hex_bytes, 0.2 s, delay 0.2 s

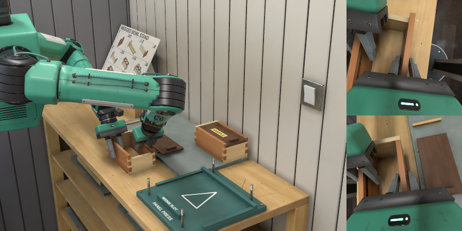R -141 811 1673, -30 80 52, 86 0 51, 26. L -229 819 1629, 25 87 -43, -87 0 -50, 26. Base. Camera 861, -1 38 93, 100 2 0

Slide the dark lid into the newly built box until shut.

85E80A6E5800800800C428A47F76DC800800800C41800800800
